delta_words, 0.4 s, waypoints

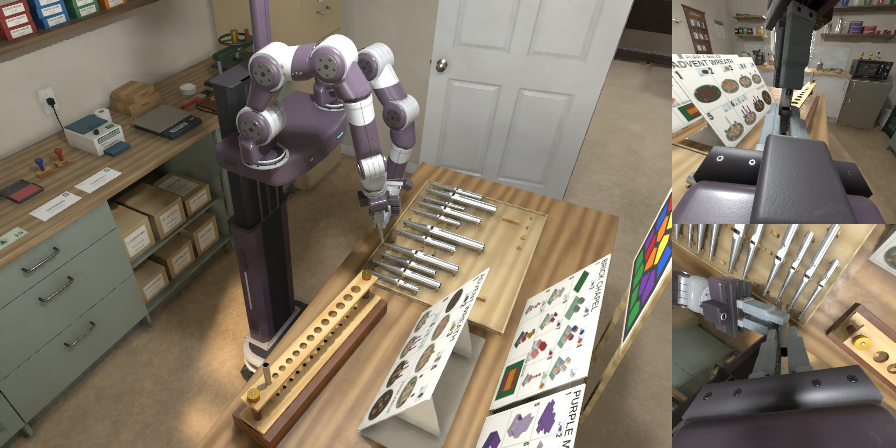R 118 884 1116, 14 95 29, 19 26 -95, 15. L 126 929 1138, -23 -9 -97, -97 14 22, 15. Base. Camera 1147, 0 63 77, 100 0 0

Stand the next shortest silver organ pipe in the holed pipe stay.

R right 0 tipaway 0 close 7 L up 1 away 3 tipaway 0 open 15 B500500500
